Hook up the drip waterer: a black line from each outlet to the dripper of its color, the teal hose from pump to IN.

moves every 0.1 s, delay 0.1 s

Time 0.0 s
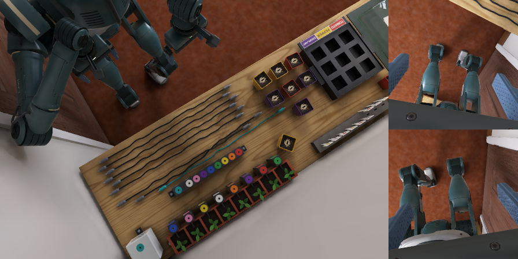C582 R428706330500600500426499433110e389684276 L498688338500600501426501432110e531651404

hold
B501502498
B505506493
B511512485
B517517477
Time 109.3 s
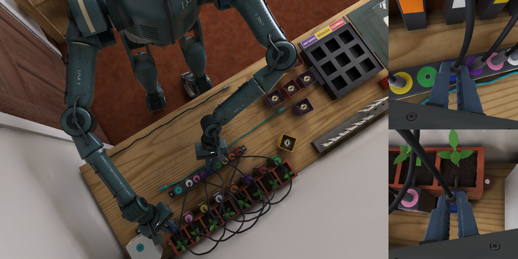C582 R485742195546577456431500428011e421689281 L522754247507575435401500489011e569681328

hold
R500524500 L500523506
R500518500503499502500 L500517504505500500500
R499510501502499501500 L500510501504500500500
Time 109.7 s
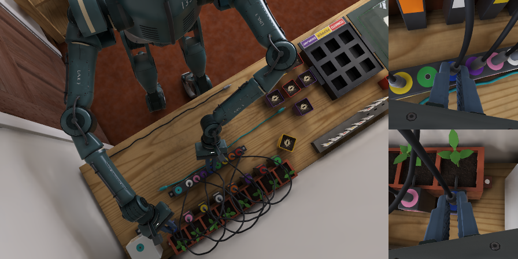C582 R485742195546577456431500428011e420689281 L522754247507576435401500489011e569681328

R500505500501500501500 L500505500503500500500e499496500
R500500500500500500511 L501501500501500500511e498494499
L501500500e500497500
R500499500 Le500499500
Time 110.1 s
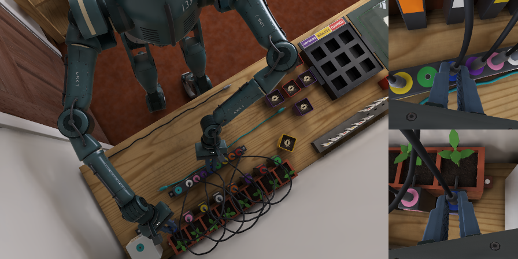C582 R485742195547576456431500427018e418689281 L522754247507576435401500489016e569680328

L500500500
R499498501 L499499501
R494490505 L499490508
R488478511 L499479516
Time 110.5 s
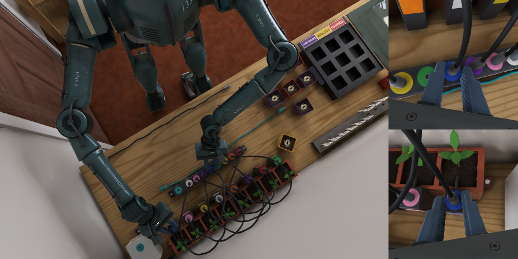C582 R484741195547576456431500427021e418688281 L522753248507576436401500489022e569679328

R481467518e465476506 L498467524e507490504
R476461522e460473509 L498462530500501500500e516471514
R473459524502497502500e463475511 L500460534502503501500e517464518
R473461526505494505500 L501462535506505501500e516467520
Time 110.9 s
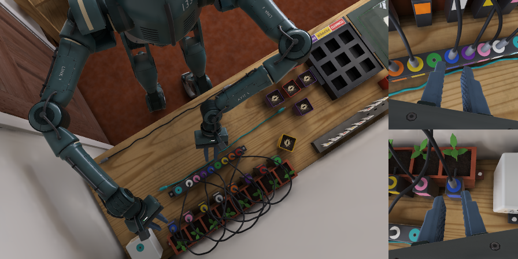C582 R476726203547577456431500427021e404679283 L521739259507576436401500490022e575671332

R477468523507491508500 L501470530511507500500
R479475520509489511500 L502476525514509500500
R480481518510487513500 L502481522515511500500
R481483518509487513508 L503483522515511499508
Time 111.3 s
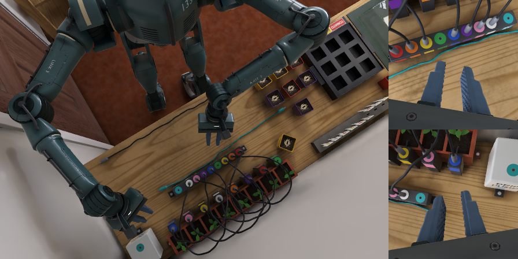C582 R466713212541586470442500419021e396671287 L522726271500586449400500500022e581659340

R480485519508487513500 L504485524515511498500
R479488519508488513500 L504487524515511498500
R477492520507488514500 L506490525515511498500
R477495520506488514500e499488504 L507493526515511497500
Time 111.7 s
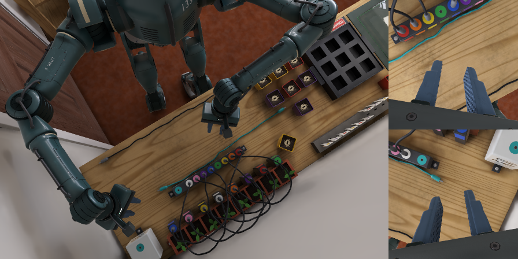C582 R457707220528595487458500409029e398666287 L523720281495595470401500517030e584656344

R476499521505488514500 L508496527515511496500
R476501521505488514500 L509499527514511496500e501496503
R476506520505487515500 L510502527514511495500
R477508520504487515500 L510503527514511494500
